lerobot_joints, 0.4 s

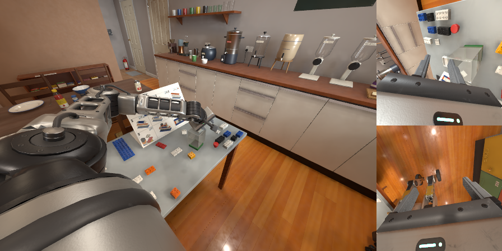R joints 103 79 -97 143 -84 91 -116, 271 -260 260, 0 0 -100, 0 -100 0, 110. L joints 65 69 -82 106 -140 52 -54, 540 357 180, 67 9 -74, -71 35 -61, 44. Torso joints 473. Base. Head 45 38. Camera 101 61 579, 56 56 -61, 71 -71 0
{"right_j1.pos": 102.7, "right_j2.pos": 78.5, "right_j3.pos": -97.5, "right_j4.pos": 142.7, "right_j5.pos": -84.5, "right_j6.pos": 91.0, "right_j7.pos": -115.9, "right_grip.pos": 100, "left_j1.pos": 65.3, "left_j2.pos": 68.8, "left_j3.pos": -81.6, "left_j4.pos": 105.6, "left_j5.pos": -140.4, "left_j6.pos": 51.9, "left_j7.pos": -54.2, "left_grip.pos": 40, "t1.pos": 473.3, "forward.pos": 0.0, "left.pos": 0.0, "turn_left.pos": 0.0, "pan.pos": 45.0, "tilt.pos": 37.9}

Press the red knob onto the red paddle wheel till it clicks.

{"right_j1.pos": 102.7, "right_j2.pos": 78.5, "right_j3.pos": -97.5, "right_j4.pos": 142.7, "right_j5.pos": -84.5, "right_j6.pos": 91.0, "right_j7.pos": -116.0, "right_grip.pos": 100, "left_j1.pos": 67.9, "left_j2.pos": 64.8, "left_j3.pos": -84.6, "left_j4.pos": 103.3, "left_j5.pos": -140.0, "left_j6.pos": 54.5, "left_j7.pos": -70.3, "left_grip.pos": 40, "t1.pos": 473.3, "forward.pos": -0.2, "left.pos": 0.0, "turn_left.pos": 0.0, "pan.pos": 45.0, "tilt.pos": 37.9}
